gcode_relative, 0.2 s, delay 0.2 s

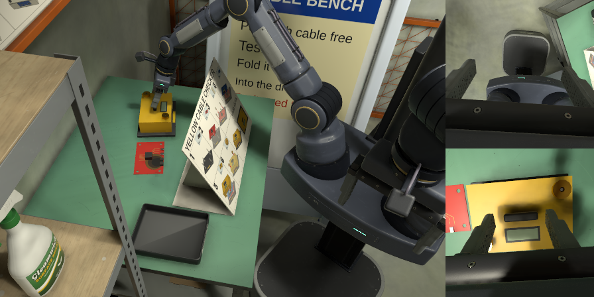R 192 -733 111, 24 -24 -94, -70 -71 0, 64. L 437 91 510, 0 0 -100, 0 -100 0, 110. Base. Camera 828 98 987, -52 -42 -74, -66 75 4

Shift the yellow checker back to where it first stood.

T1 G91 G1 X0.9 Y-0.5 Z-13.1 A0.0 B0.1 C0.6 S64.0
